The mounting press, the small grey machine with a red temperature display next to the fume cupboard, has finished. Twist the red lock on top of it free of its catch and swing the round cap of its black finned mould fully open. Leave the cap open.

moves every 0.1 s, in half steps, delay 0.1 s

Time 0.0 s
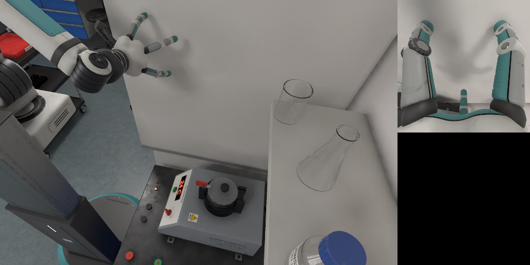C549 R467593412533529590592512463158t500410647i585472647m553573647r447573647l415472647e366521387

hold
Ri502499499l498499499
Ri510497495l490497495
Ri519494489l481494489
Ri518494489l482494489
Ri516495489l484495489
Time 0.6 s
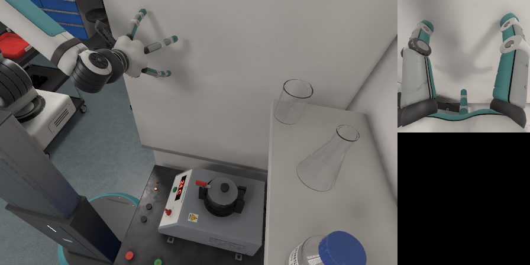C549 R467593412533529590592512463158t500410647i601467638m553573647r447573647l399467638e366521387

R499500502i512496491l488496491
hold
hold
R500500500
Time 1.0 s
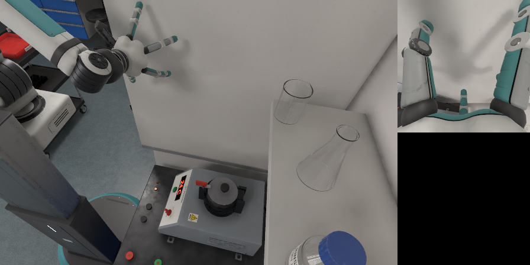C549 R467593412533529590592512463158t500410647i613463629m553573647r447573647l387463629e366521387

R504508495493506502500t500504500m498497500r502497500
R506516489487512508500t500507500m496494500r504494500
R505524484483518510500t500510500m494492500r506492500
R507532480477524510500t500510500m494492500r506492500
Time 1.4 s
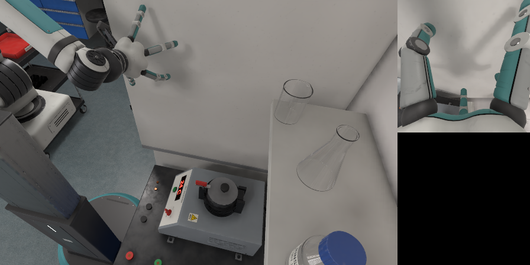C549 R468596410538538584588513454149t500417647i613463629m549567647r451567647l387463629e362521389

R508536479476526512500t500509500m494492500r506492500
R508538479476526512500t500507500m494491500r506491500
R510540477476526512500t500505500m494491500r506491500
R512540474477526510500t500505500m494491500r506491500
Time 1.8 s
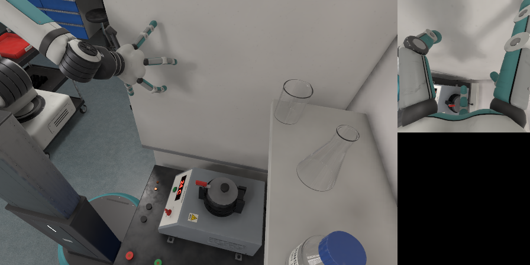C549 R470605404549556567576510436125t500428647i613463629m541556647r459556647l387463629e356521391

R512542471477526510500t500506500m494491500r506491500
R513544472477526510500t500507500m493491500r507491500
R513546472477528510500t500508500m493491500r507491500
R514550471478528509500t500508500m493491500r507491500
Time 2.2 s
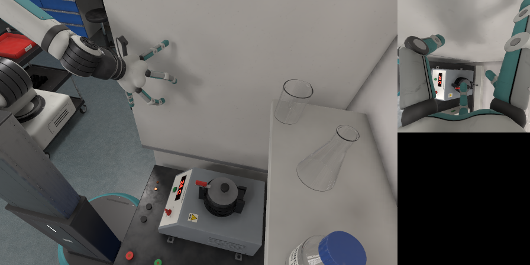C549 R473616397556569546561503421103t500436647i613463629m533546647r467546647l387463629e354521391

R514554468478528509500t500508500m493491500r507491500
R515556466477530508500t500508500m493491500r507491500
R517558465478530506500t500509500m493490500r507490500
R517562465479530504500t500510500m493491500r507491500
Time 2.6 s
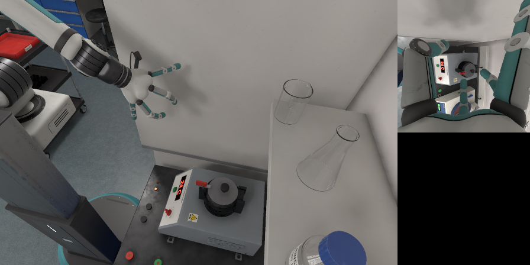C549 R477629389559578521542492410078t500446647i613463629m525535647r475535647l387463629e359521390

R518564463480528503500t500510500m497495500r503495500
R519564462483528500500t500511500m497496500r503496500
R520568460484528498500t500511500
R521574458485528496500t500506500
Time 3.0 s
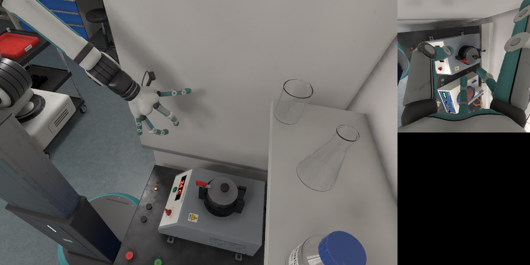C549 R481643380561579498522480404059t500459647i613463629m521529647r479529647l387463629e372521389

R524576458489528494500
R524574458494526491500t500503500
R522568461498524489500
R519562464501522488500
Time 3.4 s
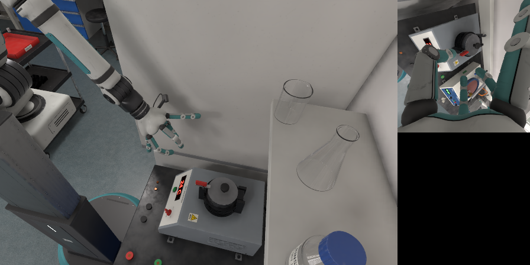C549 R487659370563575482502475403055t500464647i613463629m521528647r479528647l387463629e392527387

R520558467506520489500
R519554469510518490500
R516550472512516491500
R515546476512514491500
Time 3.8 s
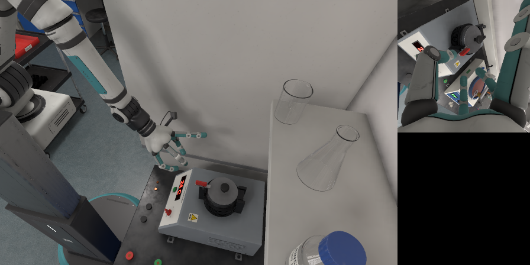C549 R492671363566572477486482403054t500465647i613463629m521528647r479528647l387463629e406535383

R514540481513512492500
R514534481516512492500
R514530485515512494500
R511528488514510495500
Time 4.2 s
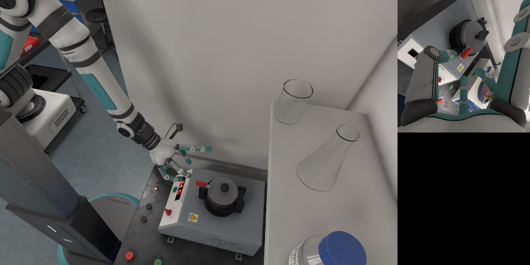C549 R496680359567571479476494403054t500465647i613463629m521528647r479528647l387463629e415541380

R509520494511506496500
R507512498507504498500
R501506498
hold
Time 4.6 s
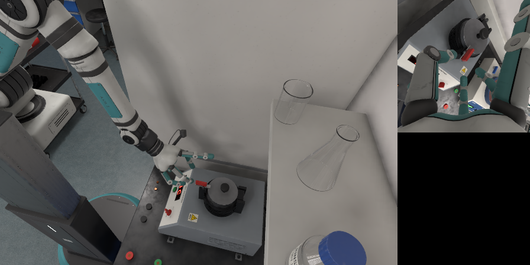C549 R498683358568571481473500404054t500465647i613463629m521528647r479528647l387463629e418544378

hold
hold
R499498502
hold
R498496503
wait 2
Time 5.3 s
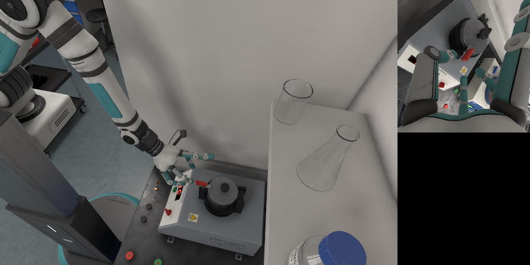C549 R497683358568571481473500404054t500465647i613463629m521528647r479528647l387463629e418544378

R503502500t500502500m499498500r501498500
R507506498t500505500m497496500r503496500
R508508496t500506500m496495500r504495500
R508508496t500506500m496495500r504495500
